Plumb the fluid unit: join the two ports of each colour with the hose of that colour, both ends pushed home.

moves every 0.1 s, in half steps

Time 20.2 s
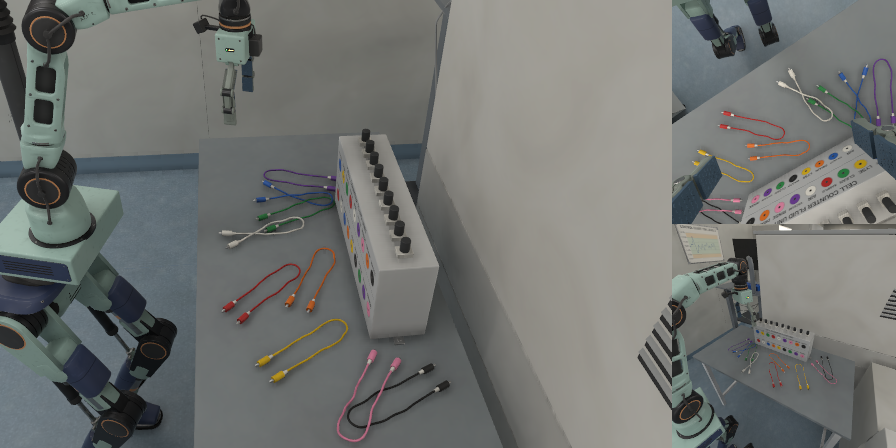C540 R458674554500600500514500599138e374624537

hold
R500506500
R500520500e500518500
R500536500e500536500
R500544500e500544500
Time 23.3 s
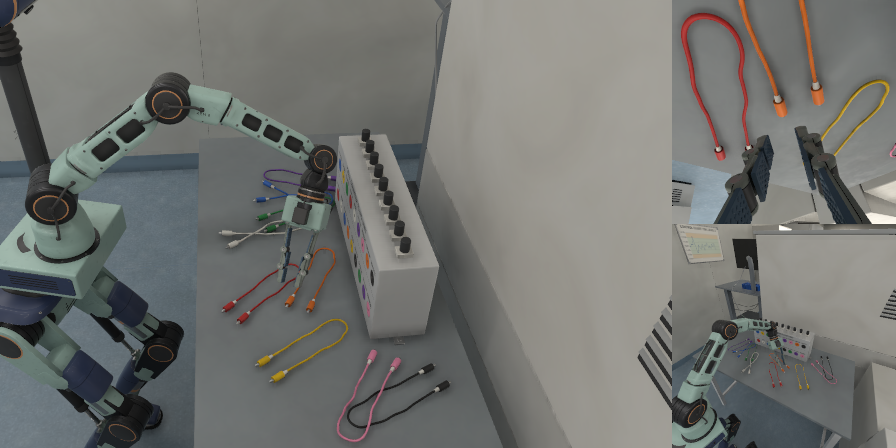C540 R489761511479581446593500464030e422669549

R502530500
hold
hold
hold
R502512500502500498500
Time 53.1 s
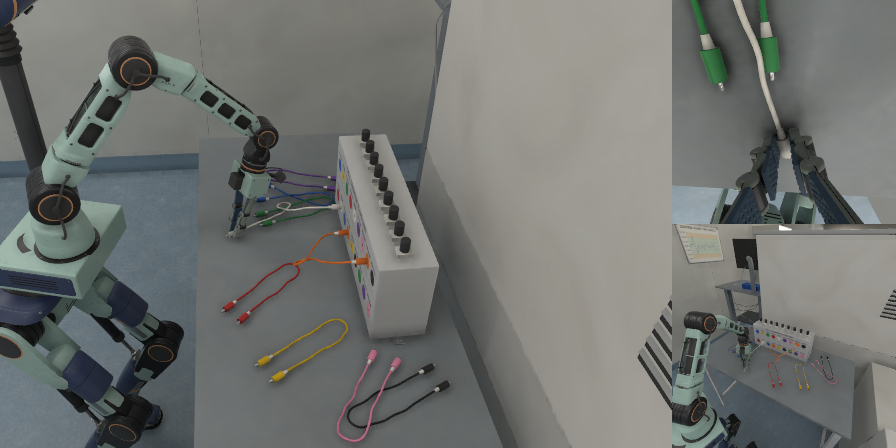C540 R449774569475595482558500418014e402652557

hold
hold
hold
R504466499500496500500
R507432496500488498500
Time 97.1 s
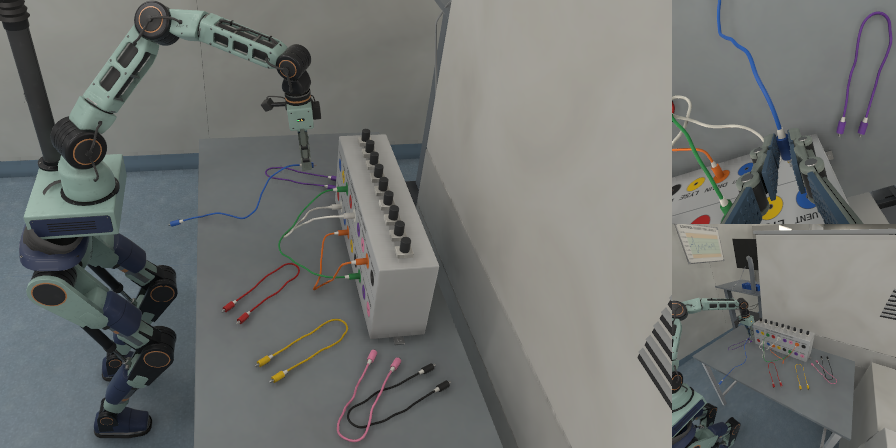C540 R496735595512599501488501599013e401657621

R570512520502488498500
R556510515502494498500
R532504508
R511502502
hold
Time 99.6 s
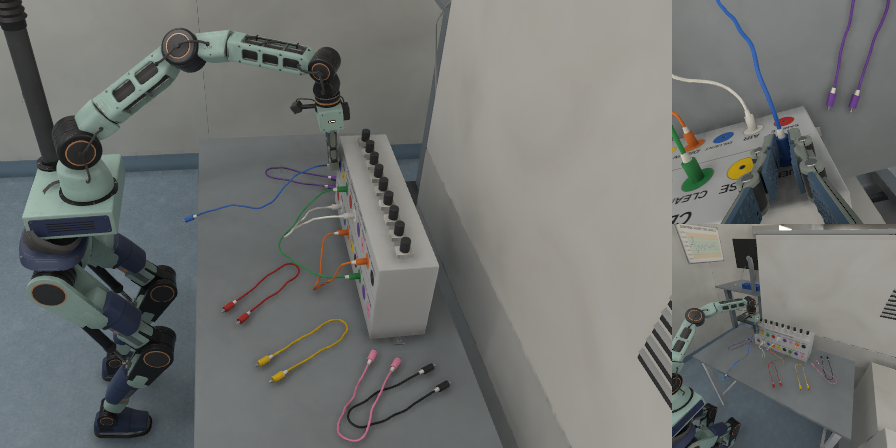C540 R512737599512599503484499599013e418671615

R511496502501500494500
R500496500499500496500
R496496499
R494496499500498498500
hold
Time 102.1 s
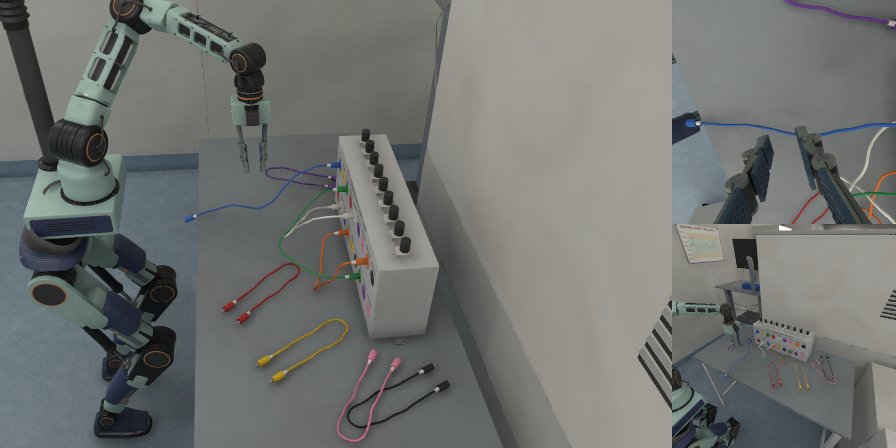C540 R460738594503599488598499519030e381660644

R431532492500572502500e486532542
R433532492500570502500e490534539
R433532492500570502500
R431532494500570502500
R433532492500572502500
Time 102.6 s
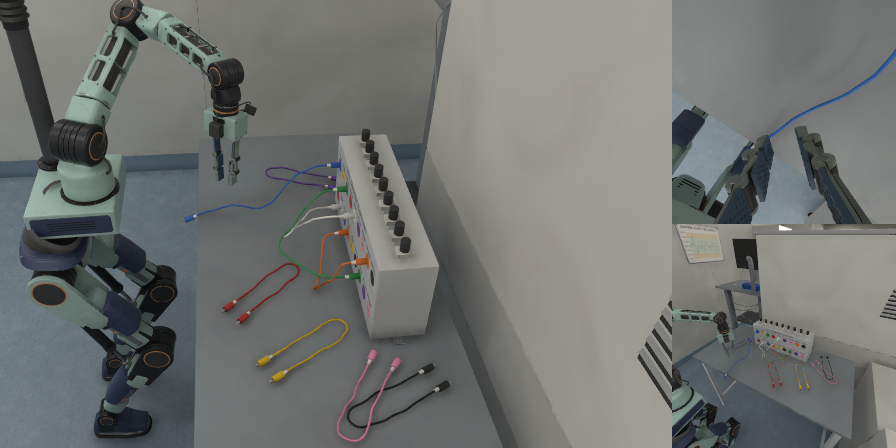C540 R439747592495599490585499448030e376669654

R433532492500570502500
R433530492500570502500
R431530494500572502500e502544528
R435534493500568502500e506546527
R442544494500562502500
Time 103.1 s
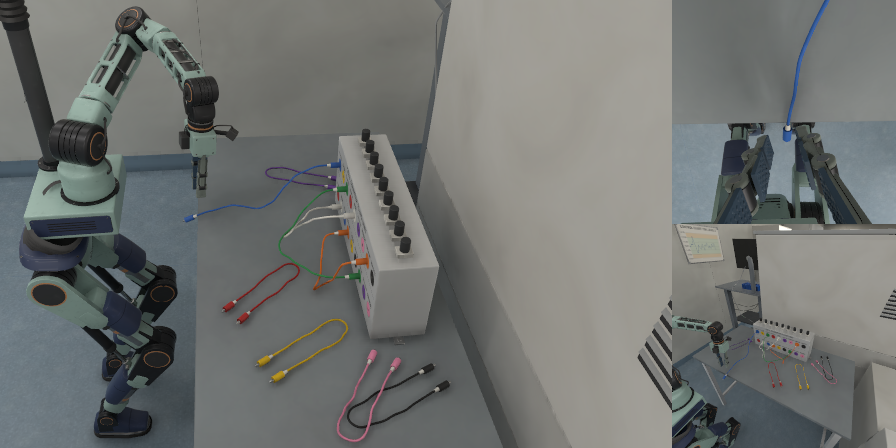C540 R423755590490599496541500409030e376679662

R452552494500552500500
R469556496498534502500
R485550499498514502500
R496530499
R498510498500500500500
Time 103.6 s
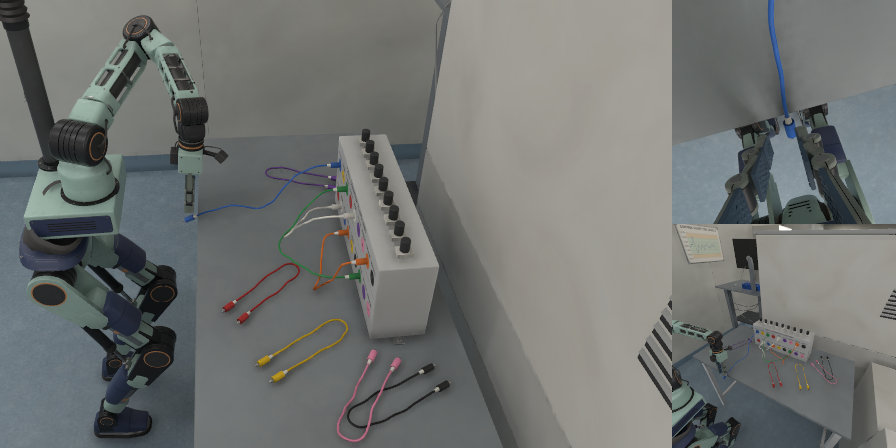C540 R415768589488599498515500401030e379686665

hold
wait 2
R502512491501502496500
R505524485501504494500
R503534487501504496500
R501536496
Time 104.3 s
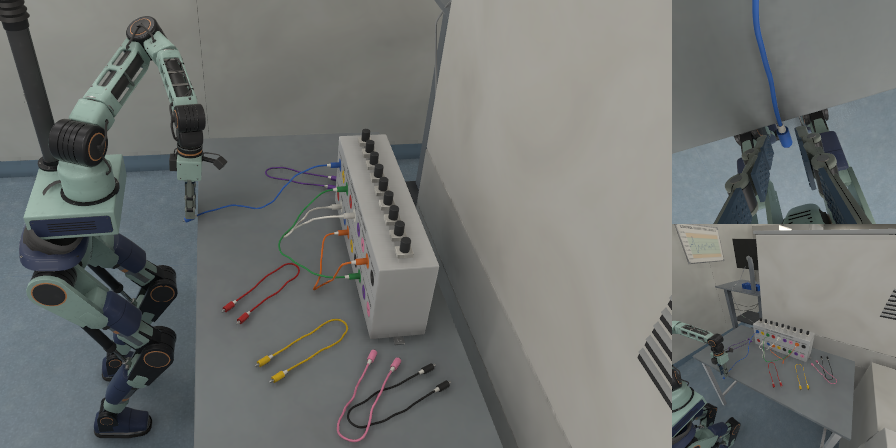C540 R416773586491600499513500401030e382687664

R500528500
R500518500
hold
hold
hold
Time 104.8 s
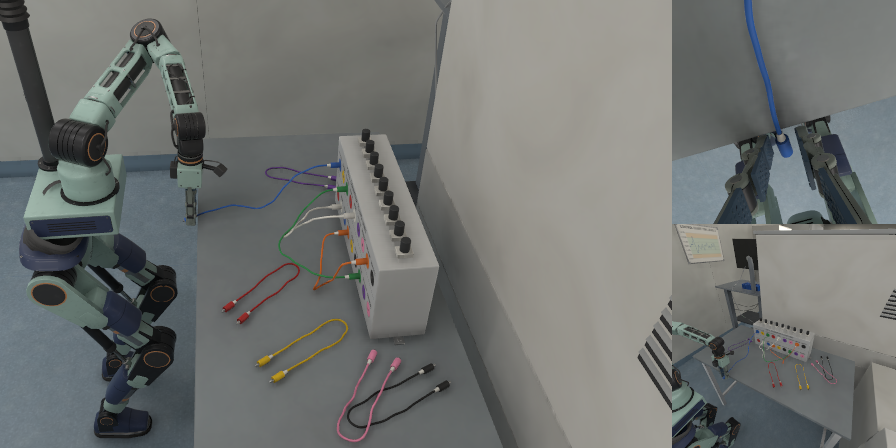C540 R416777586492600499513500401030e383688664

R500500500500500500478
hold
hold
hold
hold
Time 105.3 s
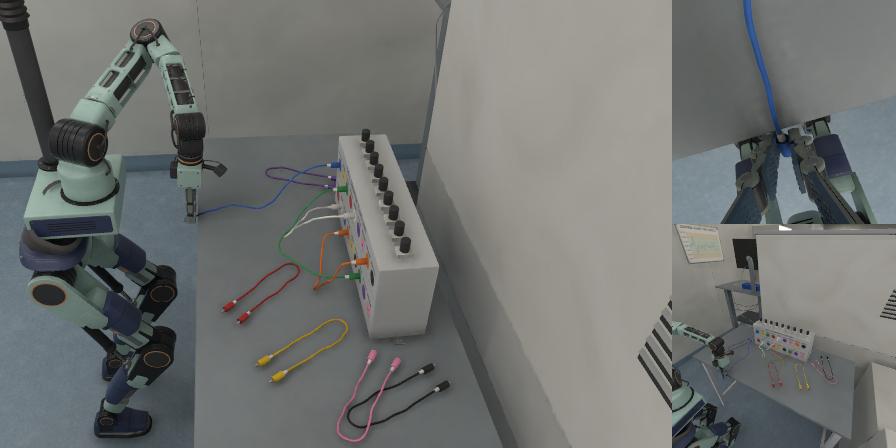C540 R416777586492600499513500401014e383688664

hold
hold
hold
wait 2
R504466499500496500500e492492500
R511432496500488500500e485476495
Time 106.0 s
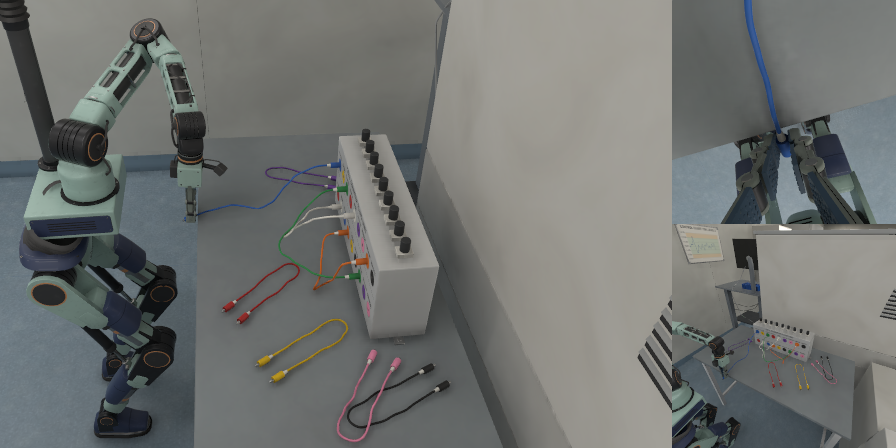C540 R416774586492600499514500401014e383687664

R531418490500466502500
R553424481499444504500
R568434474499432504500
R572448473498428502500
R572456473496426503500
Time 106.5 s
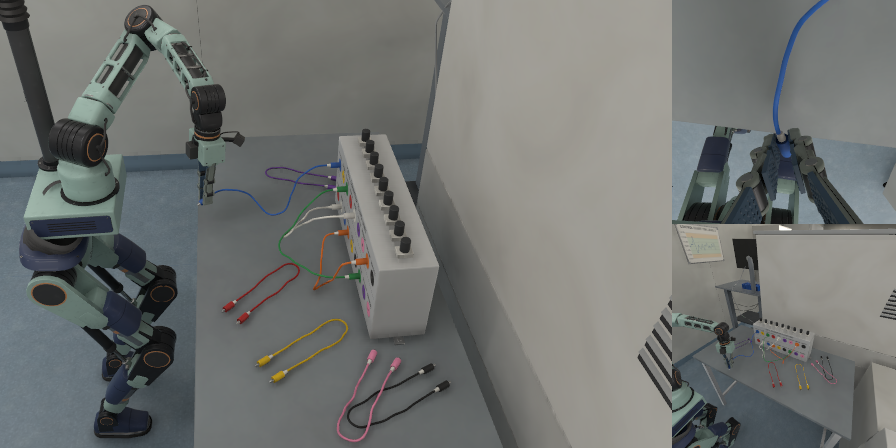C540 R430755581491599494560501420014e385674655

R572456475496426501500e515466464
R570456475496428501500
R570456473496426501500
R572456475496426499500
R572456475496428499500
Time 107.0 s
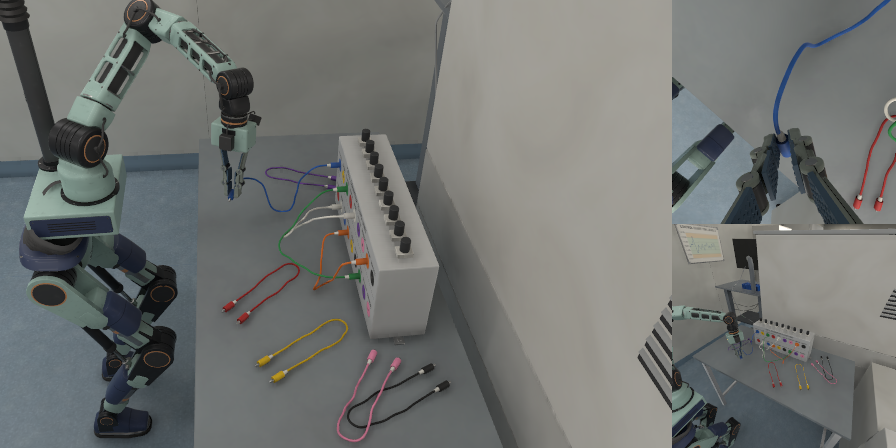C540 R450743574496599485597501477014e388664644

R570458475496426499500
R570462475495426497500e507470458
R567472480493428495500e506474462
R568484484491426496500e502474461
R567496488491426494500e500476461
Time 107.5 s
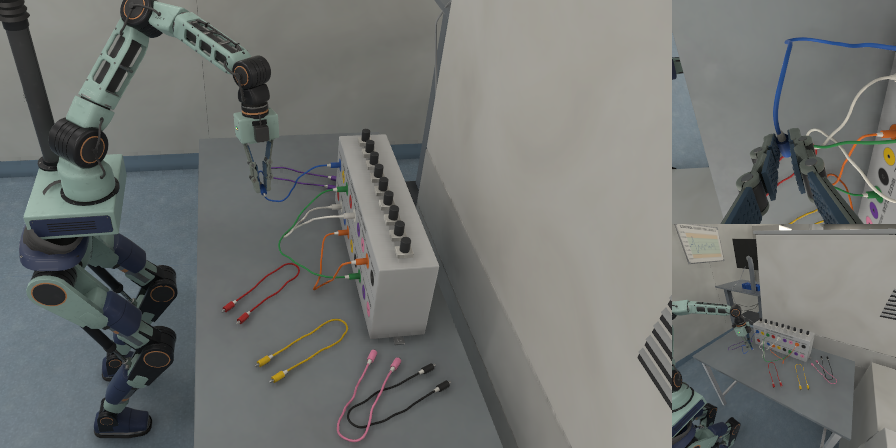C540 R469735568509598481589501545014e391656631

R563506491490428490500e499478464
R560522496489428488500
R557536500491428486500
R556548505492428483500
R555558509494428481500
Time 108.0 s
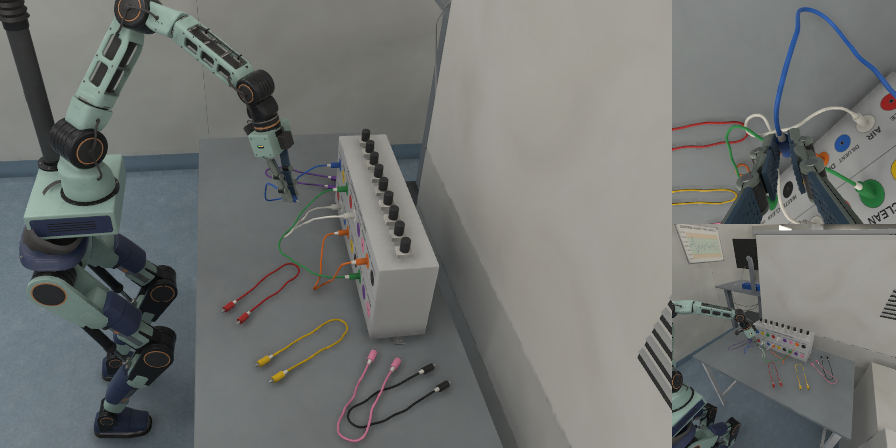C540 R485742567531594486541500591014e391650619

R555566511496430478500
R555566511497434478500e533494422
R560560512498446482500e548512435
R562556512501462487500e557528451
R557546510503480493500
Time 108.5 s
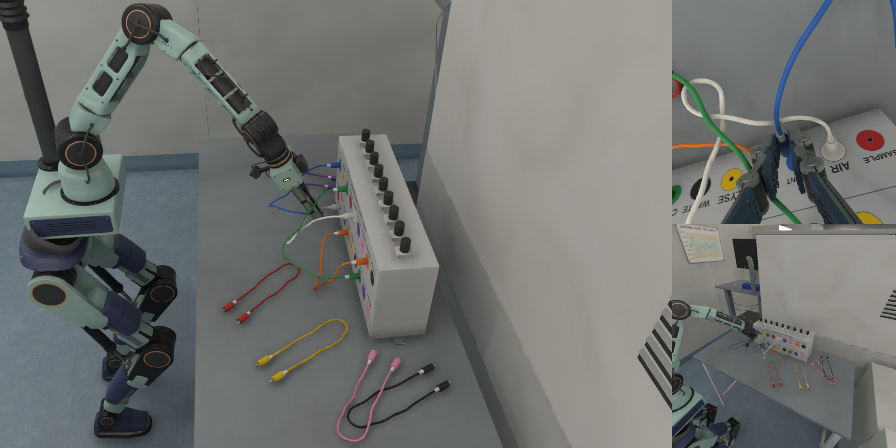C540 R500757570548588504491501600014e402651602

R547534511501490496500
R528518506
hold
hold
R498502500
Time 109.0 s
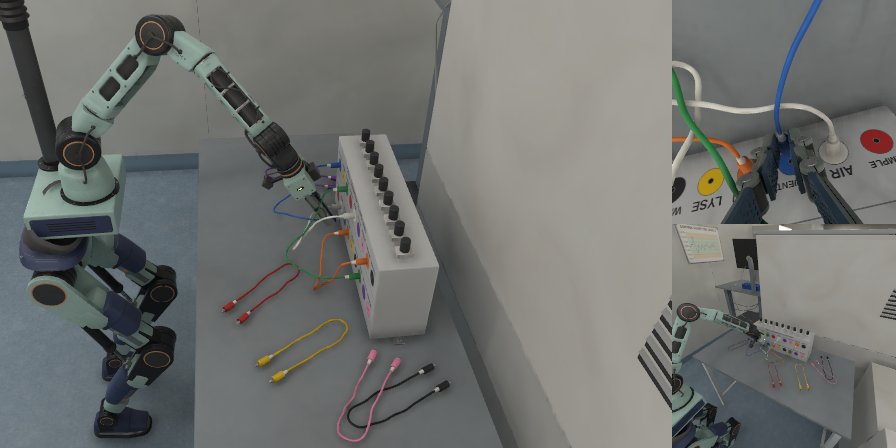C540 R508762571550586508484500599014e408655600

hold
hold
R500500500
R506500501
R512500500
R516500501
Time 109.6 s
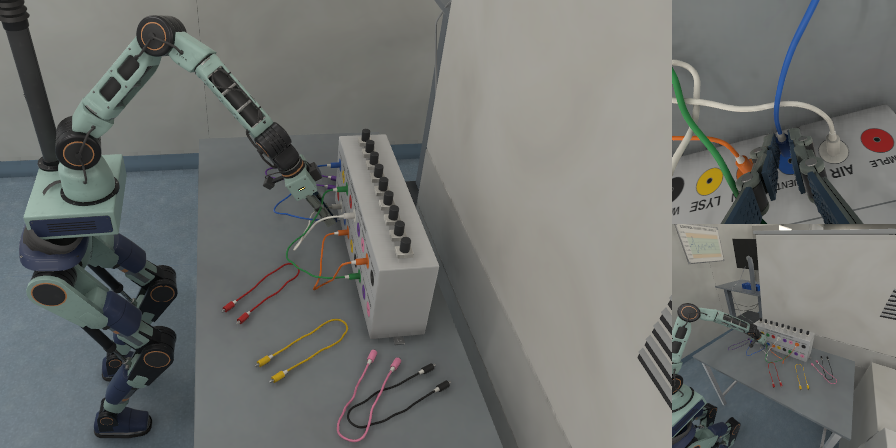C540 R510763571550586508484500599014e408656601

R521500504
R524500505
R524500505
R527500504499500496500
R534500505501502494500
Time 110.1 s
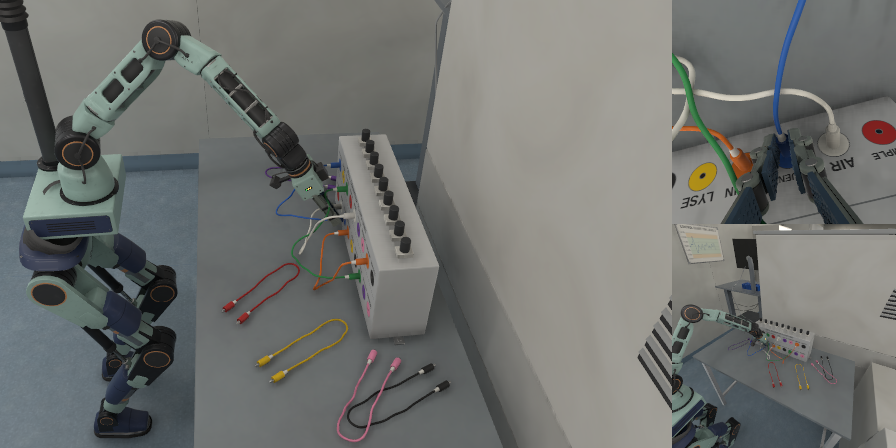C540 R513763572549587508483500599014e411659601

R542498506500502492500
R548498506500500490500
R544498507500500490500
R540498506
R527498504499502494500
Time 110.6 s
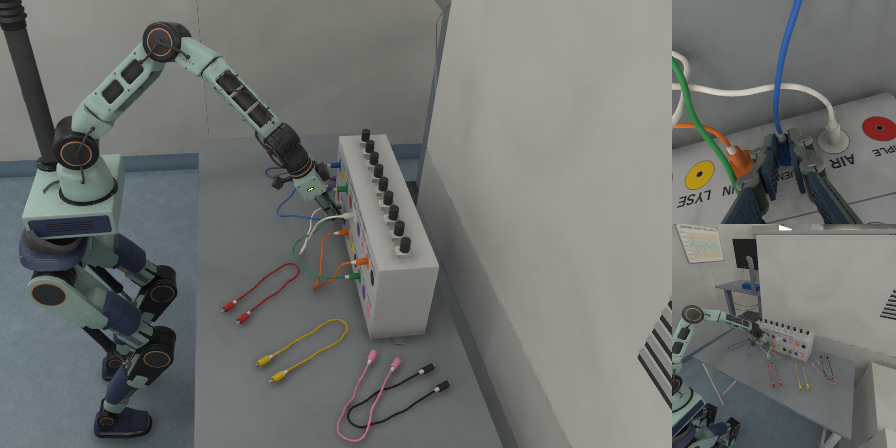C540 R515763572550586509484499599014e412660600

R513498501499502496500
R504500499500500498500
R498500498500500500500
R498500498
hold
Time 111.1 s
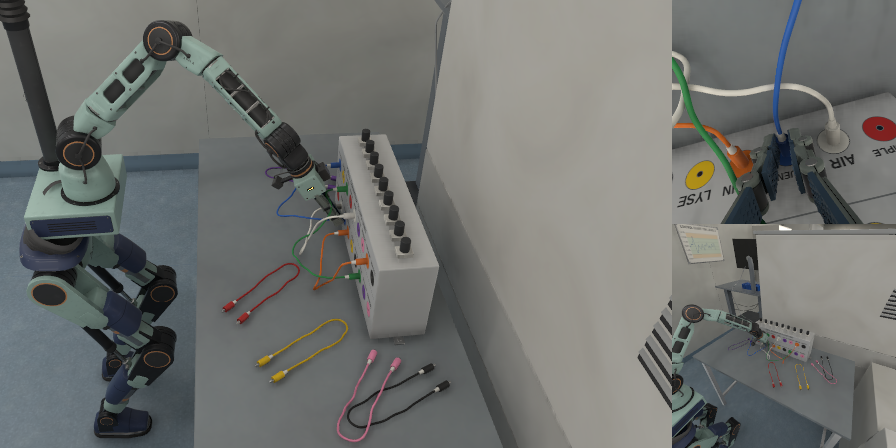C540 R515763572550586509484500599014e411659600

hold
R498500498498500500515
hold
hold
hold
hold
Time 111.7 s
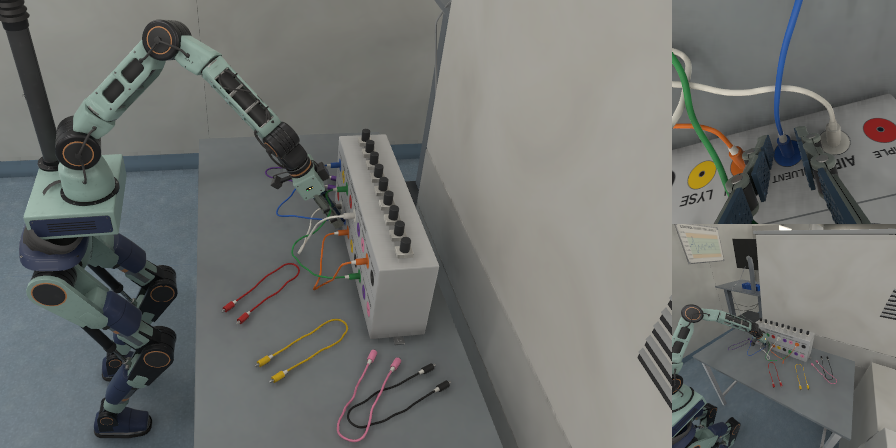C540 R514763572550587508484501599029e411659601

hold
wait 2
R492486500e493494508
R474464495500502502500
R456438493501512506500
R443418491501526514500
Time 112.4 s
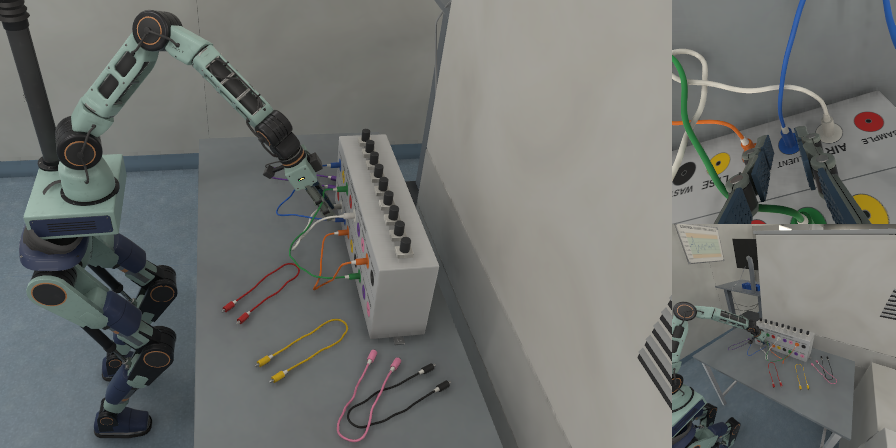C540 R507753570548588505490500600029e406654603

R439410492501540522500
R442414488500552529500e473498559
R448430476502560528500e493514553
R451450461504566522500e505518536
R454472446505568513500
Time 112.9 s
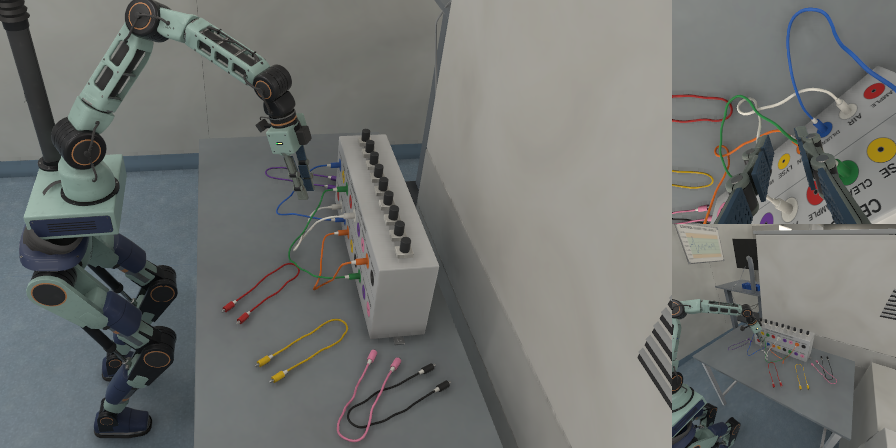C540 R493734564527596489541499591029e399653615

R456492434501568506500
R457508423498570502500
R460520414496570499500
R463528410493568495500e539538518
R462534406491568494500e546548517
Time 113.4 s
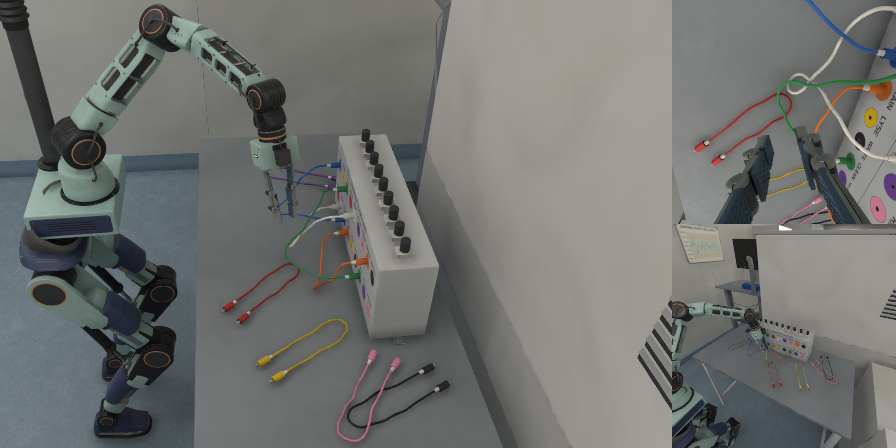C540 R481738542515595473588500547029e405659619

R464536405489566496500
R463538401487566499500
R463538401485566499500
R462538404485568499500
R462538406488568500500
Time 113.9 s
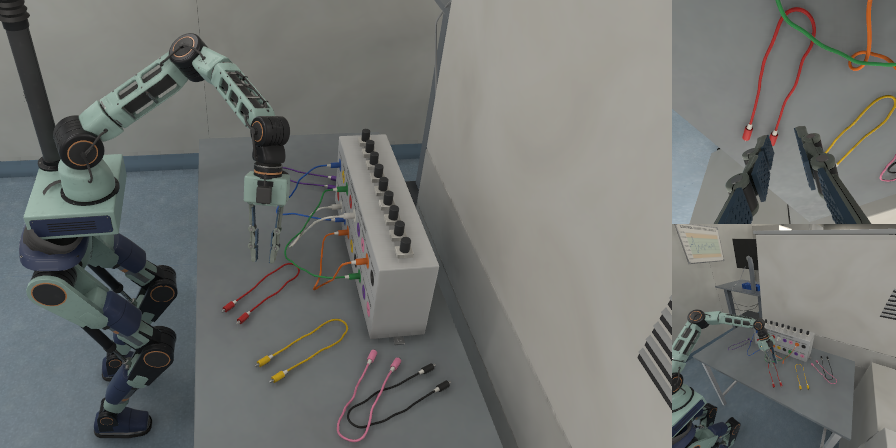C540 R471748515494591458599500485029e421676616

R463538403488566502500e567586439
R466544413489560504500
R471554430491550504500
R482556455495532503500
R491552477496516501500
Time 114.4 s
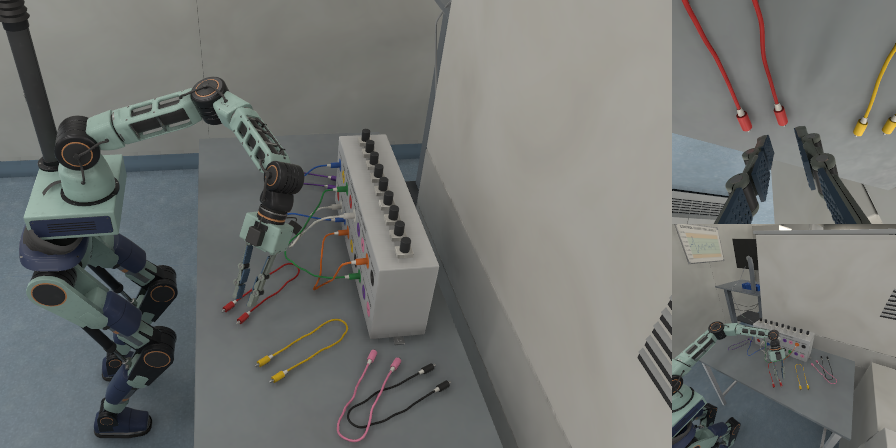C540 R464762497471587460583501444029e435696599

R496538493
hold
R500504500500500500500
R500500500
hold
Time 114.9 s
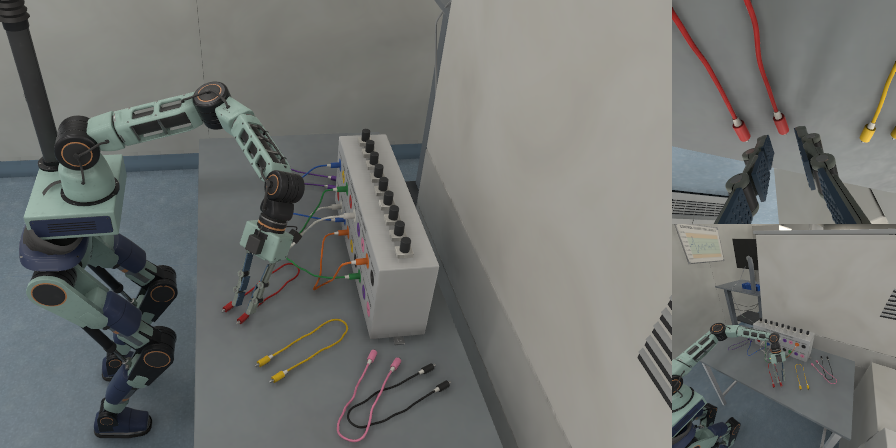C540 R464765496471587459582501443029e436699598

R500506500
R500516498500498498500
R500528498500496498500
R500532498
R500530500
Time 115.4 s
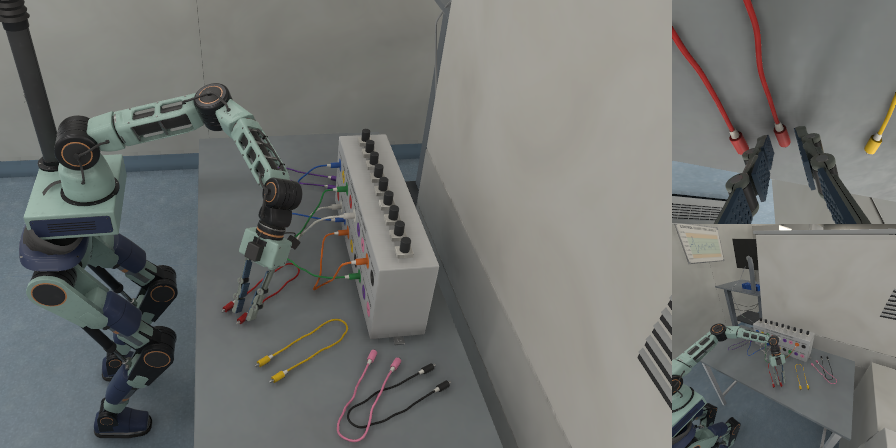C540 R463771496472587459583500444029e437701599

R500522500
R500512500
R500506500
hold
R500506500500500500479
hold
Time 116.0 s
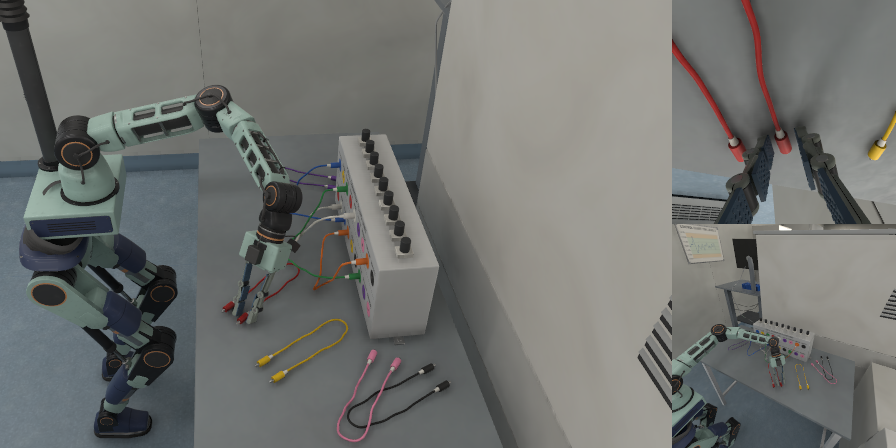C540 R463773496472587459583500444027e437702599

hold
hold
hold
hold
hold
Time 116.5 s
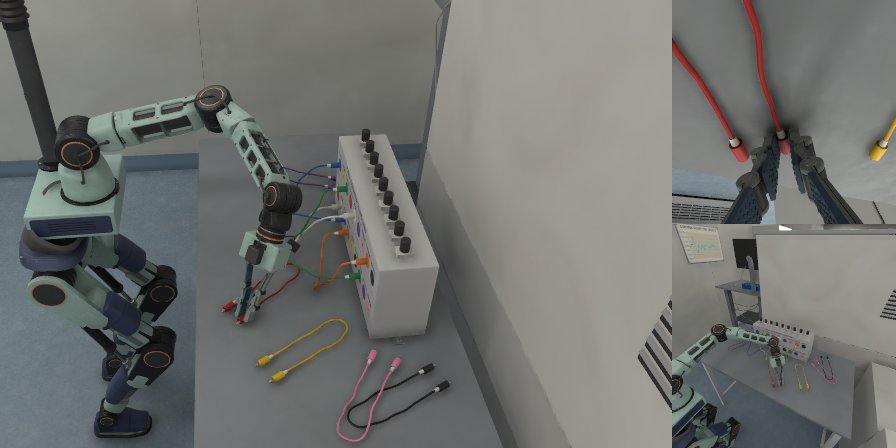C540 R463773496472587459583500444013e437702599

hold
R503472504500498500500e497490507
R503440516502492500500e490470519
R504422546504478497500
R505426574505462497500
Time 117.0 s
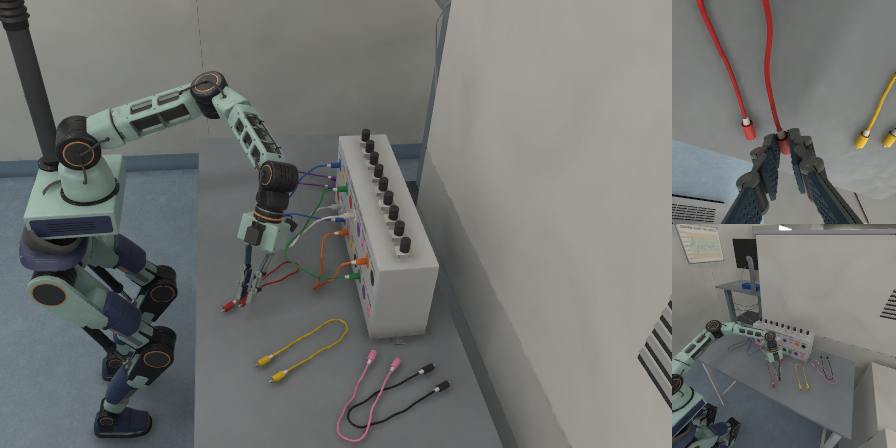C540 R464761503479588457589500455013e434695604

R506438599508450498500
R508454609510446498500e426418587
R509462611510444500500e420422576
R507462613510442500500e413422561
R507462613513442501500e409424545
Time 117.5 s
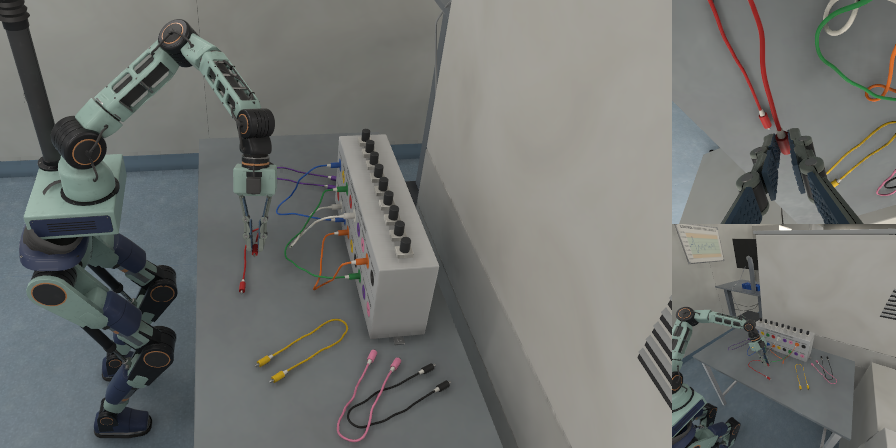C540 R466749532503592460600499506013e413672627

R507462613513444503500
R509462612511444504500
R510462614511442504500
R507462613511442506500
R509462612509442506500e431458492
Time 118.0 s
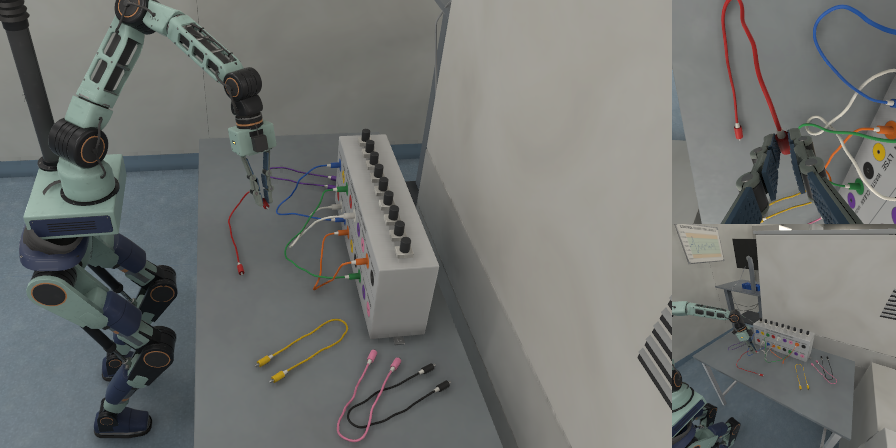C540 R468738563517595475582500557013e388654631

R515470611508440507500e443466490
R521480612505434505500e453470481
R531496600502432500500
R543516589499430494500
R559542565497432486500
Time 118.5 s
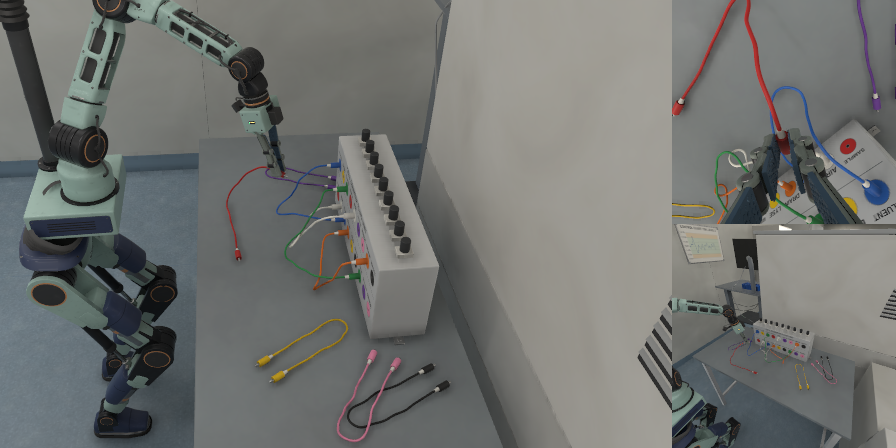C540 R477737591528595490532500595013e377647627

R568566543496436478500
R574580523499442474500
R579580514501450473500
R573566507502466479500e567516459
R563552507501480487500
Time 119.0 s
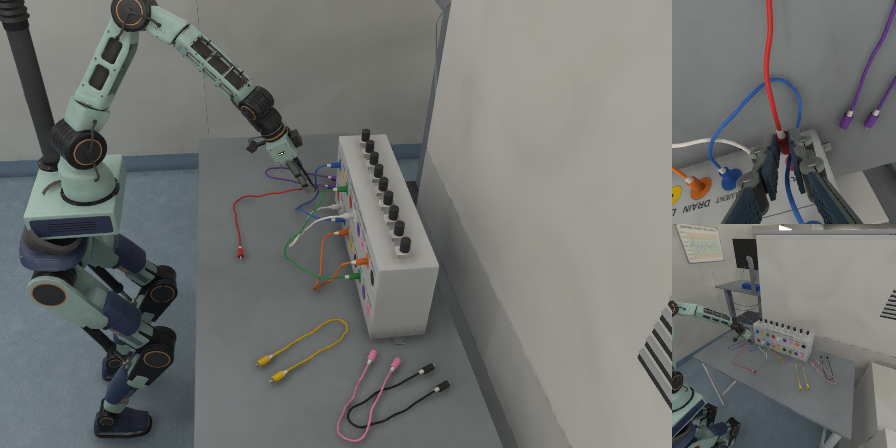C540 R496757597547588506488500599014e391648615

R557542507500488492500
R547532502
R527516501
R508504500
hold
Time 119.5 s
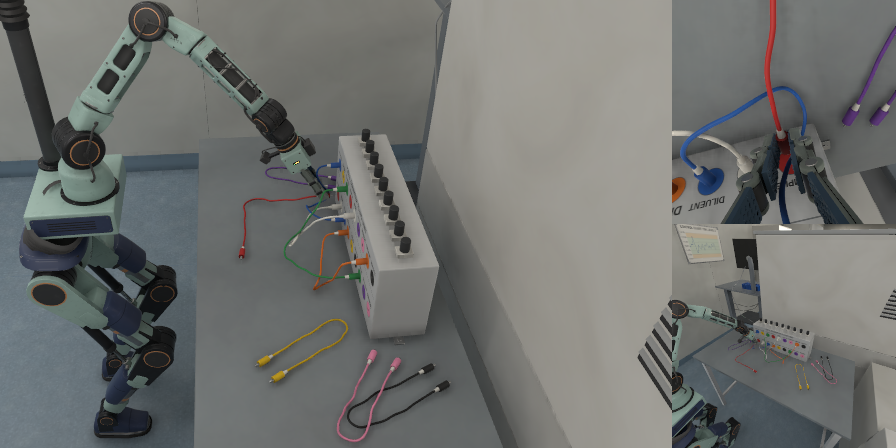C540 R505762598549587508484500599014e400653614

hold
R500502500
hold
R502500502
R509496504
R513496505
R515498503
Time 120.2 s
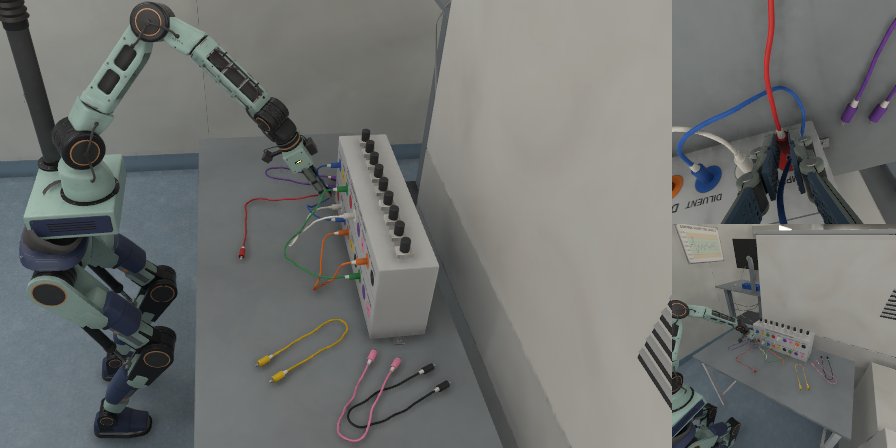C540 R506762598549587508484500599014e401654615

R519500502
R521500504
R524500505502500498500
R528500506501498494500
R534500507500498492500
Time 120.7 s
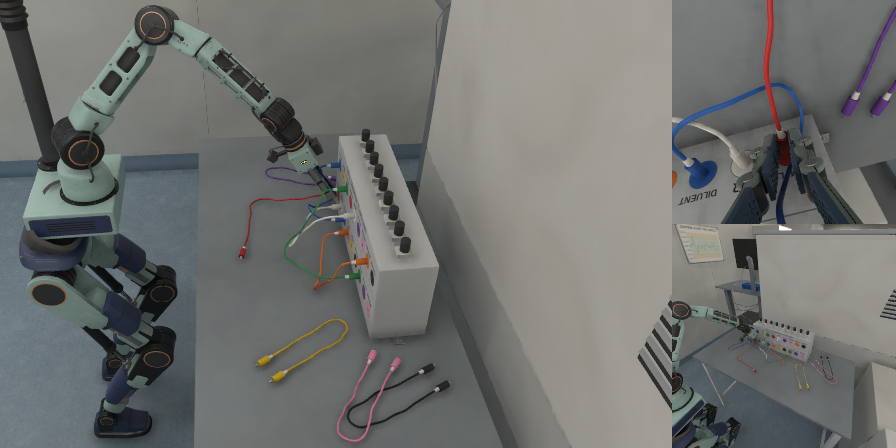C540 R509762598549587508484500599013e403656615

R543498509500500490500
R547498511
R543498509502500489500
R530498508502500491500
R515498505501502496500
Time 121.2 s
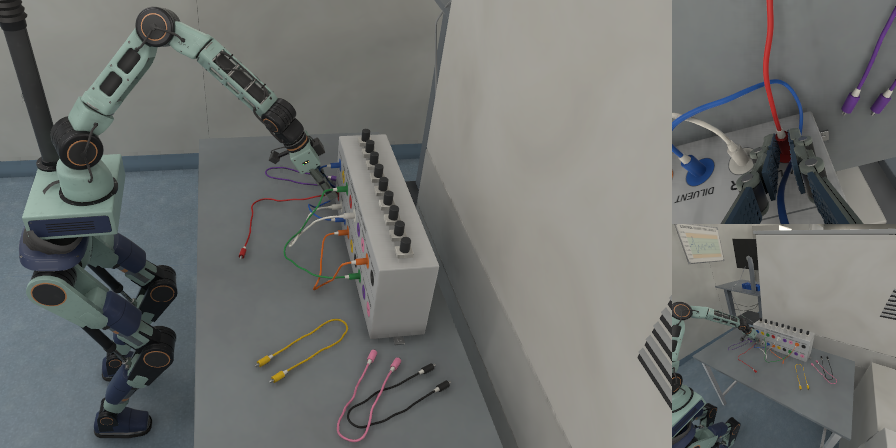C540 R511762599549587509484500599013e404657615

R505498503500502498500
R496500503500500500500
R494500501
hold
hold
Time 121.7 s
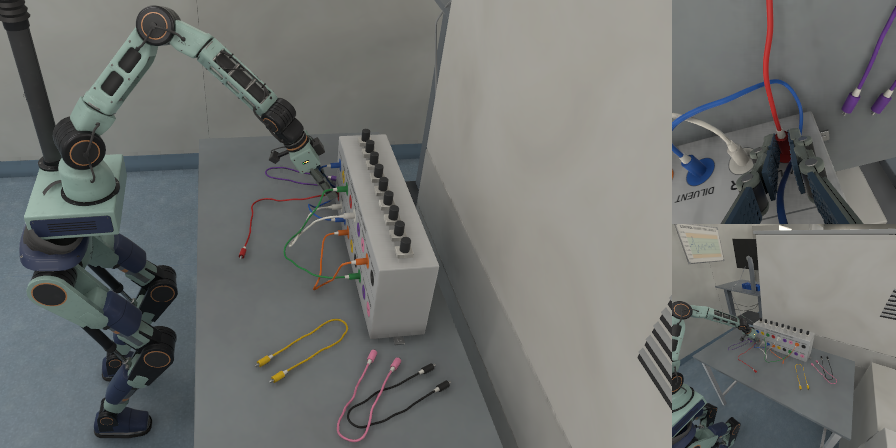C540 R511762599549587508484500599013e403656615

R496500501500500502516
hold
R498500500
R494496499
R477476499500502502500
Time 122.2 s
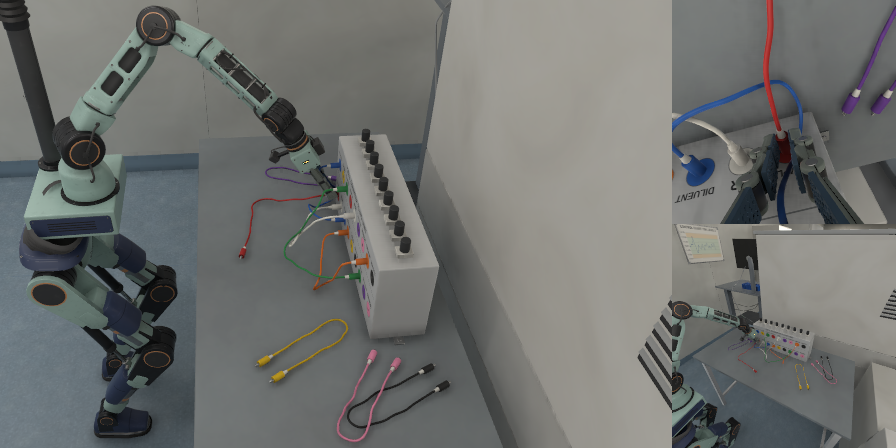C540 R510761599549587508484500599017e403656615

R458448494498506502500e454472514
R447424491500518510500e439472531
R439416490500534518500
R438416486501548526500
R441422484502558530500
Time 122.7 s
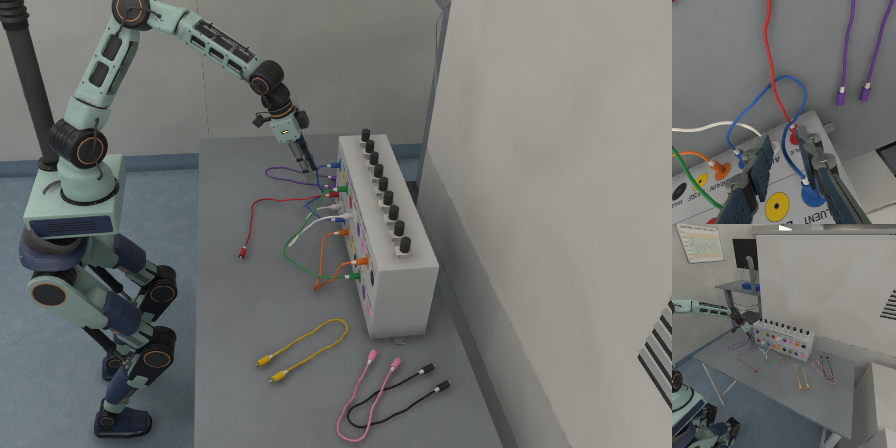C540 R494740596536593497513498599030e389650622

R443446471503566526500
R440472459504568518500e497518535
R440496445504570511500e501518533
R442514437502570508500e504518528
R440530429499570504500e506522529
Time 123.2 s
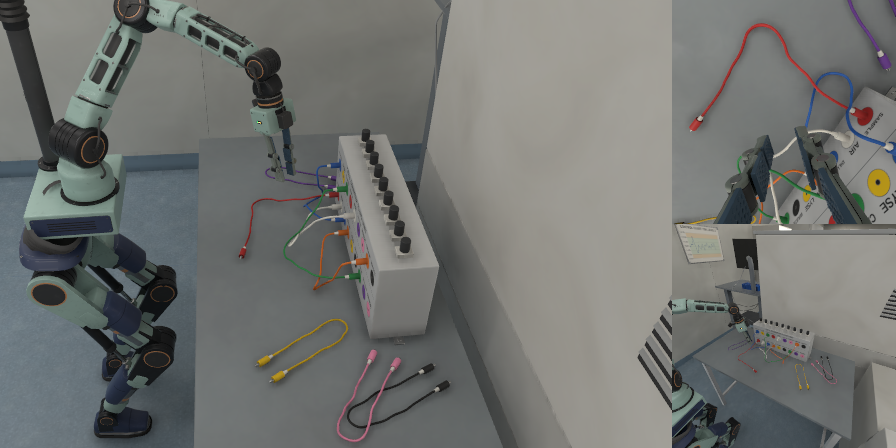C540 R480736584519597484565499576030e388654631

R439540423498568500500e512528530
R440546420496568499500
R442550418494568499500
R442554418494568499500
R445556422494566499500
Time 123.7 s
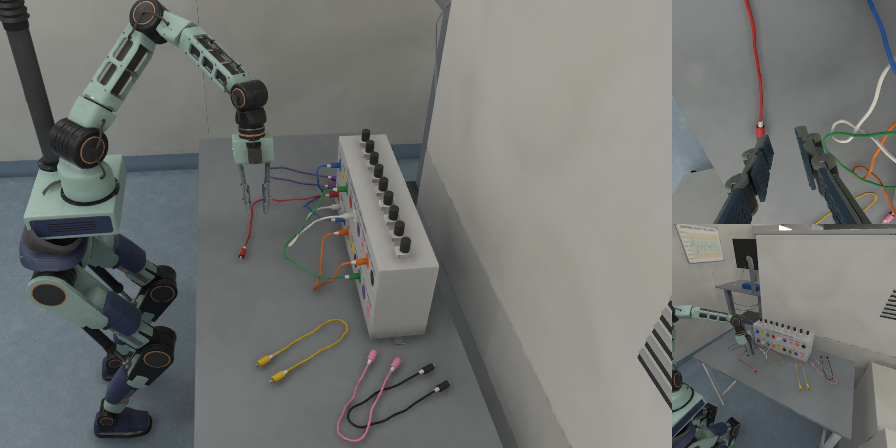C540 R462750561505596472599500515030e394663637

R451560433494556499500
R463562451494542501500e549548508
R478558472496524501500e538540506
R492550489498510500500e523526503
R497528496
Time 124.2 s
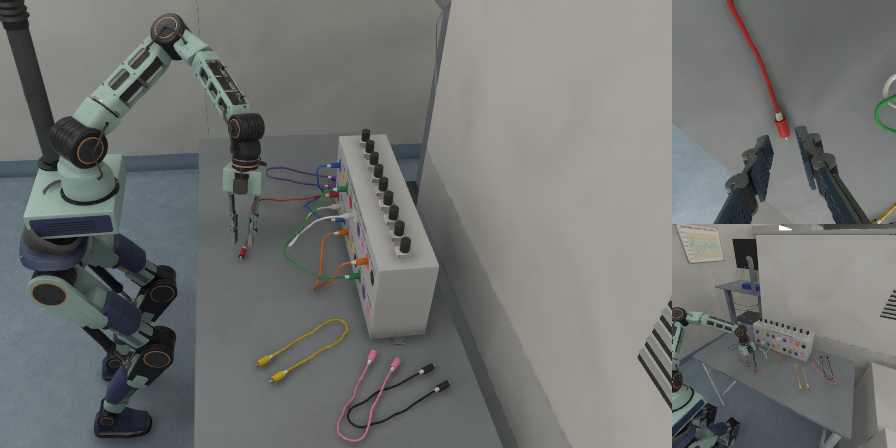C540 R456765551496595469599500487030e405673639

R500508500
hold
hold
R502512500
R502524500502498500500
R502532498
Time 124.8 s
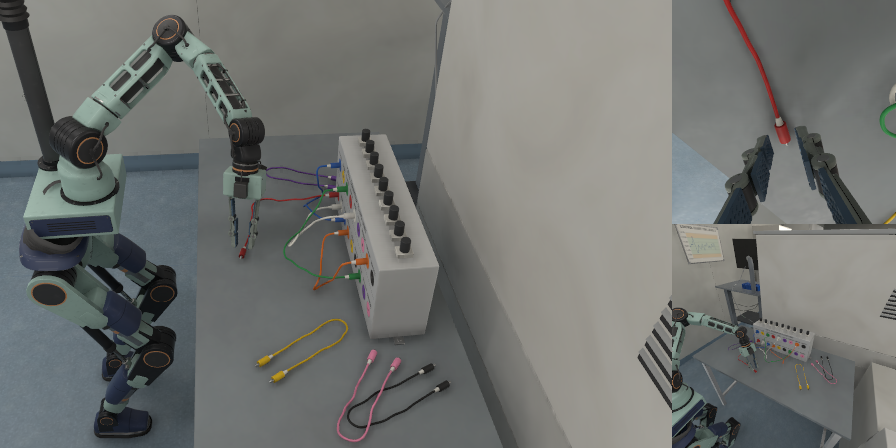C540 R456768551496595469599500488030e406674638

R500530500
R500524500
R500516500
R500508500
hold
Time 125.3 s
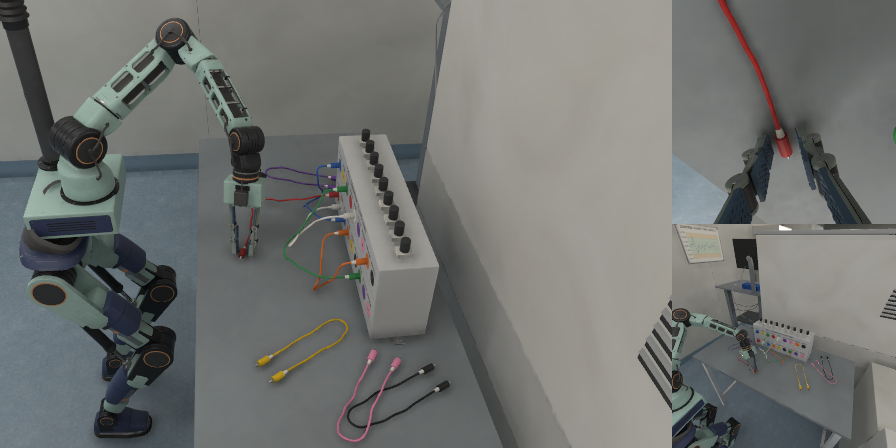C540 R456773551497595469599500488030e408676638

R500504500500500500478
hold
hold
hold
hold
